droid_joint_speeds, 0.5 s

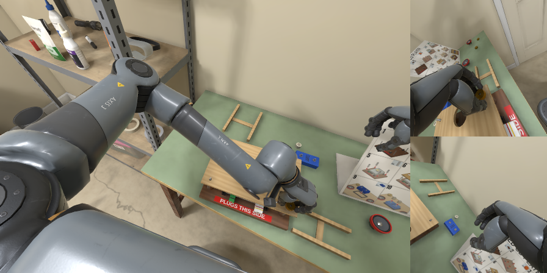R joints 44 103 -50 129 74 -45 37, 536 -304 1107, -1 -1 -100, 97 26 -1, 30, tips 17 24 123, 26 70 124, 6 70 125, -13 40 67. L joints 77 30 -99 115 50 -35 31, 361 -159 933, 0 1 -100, -7 100 1, 27, tips 17 -25 123, 26 -69 124, 6 -67 124, -14 -43 56. Torso joints 747. Base. Camera 120 25 1493, 56 20 -80, 34 -94 0

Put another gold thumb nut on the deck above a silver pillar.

[0.00, -0.01, 0.00, 0.00, -0.01, 0.00, 0.00, 0.69, 0.000, 0.000, 0.000, 0.000, 0.000, 0.000, 0.000, 0.000, 0.000, 0.000, 0.000, 0.000, -0.68, -0.42, 0.24, -0.02, -1.12, -1.59, 1.81, 0.72, 0.000, 0.000, 0.000, 0.000, 0.000, 0.000, 0.000, 0.000, 0.000, 0.000, 0.000, 0.000, 0.002, 0.000, 0.000, 0.000]
